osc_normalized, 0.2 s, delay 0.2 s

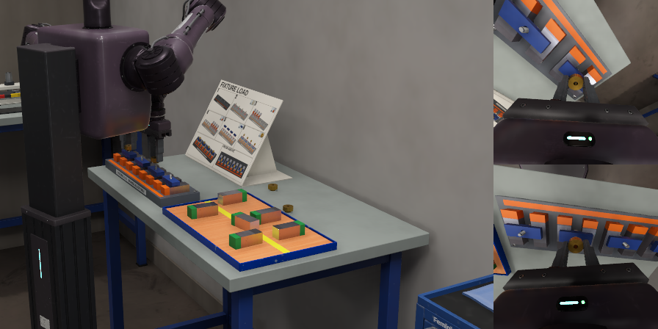R 326 112 85, 0 0 -100, 9 100 0, 28. L 392 334 68, 0 0 -100, -43 90 0, 27. Base. Camera -1169 -1711 744, 69 66 -28, 69 -72 0

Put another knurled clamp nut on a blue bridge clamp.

[-0.001, -0.001, -0.037, 0.000, -0.004, 0.115, 0.66, 0.000, 0.000, 0.000, 0.000, 0.000, 0.000, 0.66, 0.000, 0.000, 0.000]
